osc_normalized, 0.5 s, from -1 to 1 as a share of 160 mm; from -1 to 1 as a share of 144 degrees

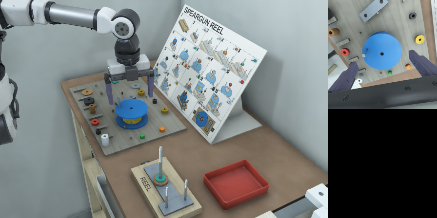R 632 71 958, 0 0 -100, 94 -35 0, 110. Base. Camera 191 -638 1503, 51 64 -58, 78 -62 0

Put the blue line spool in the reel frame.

[-0.007, -0.003, -0.281, 0.003, -0.002, 0.000, -1.00, 0.000, 0.000, 0.000]
